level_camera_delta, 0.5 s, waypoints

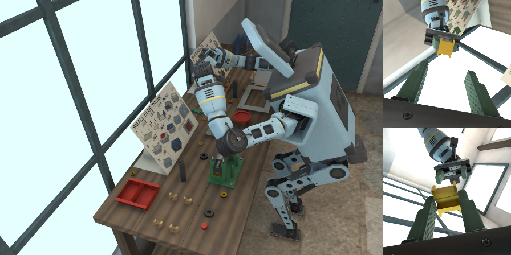R 21 721 1429, -3 -26 -96, 70 -69 17, 32. L 14 671 1295, 4 38 93, -70 67 -24, 52. Base. Camera 1083, -4 62 78, 100 7 0

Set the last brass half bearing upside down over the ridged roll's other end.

R500480454490501503488 L500514522501500501500 B499500500
